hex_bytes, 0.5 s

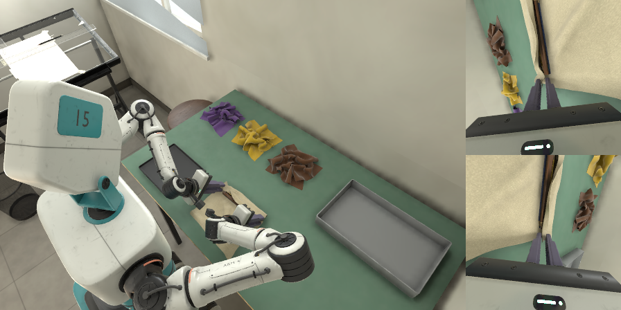R 21 998 533, 52 71 47, 52 -70 49, 12. L -127 998 687, 51 71 48, -52 70 -48, 12. Base. Camera 1025, -6 76 65, 100 7 0

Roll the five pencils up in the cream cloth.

80777B7AF9F7807809E1A7F58857B460A8127F5E11800800800
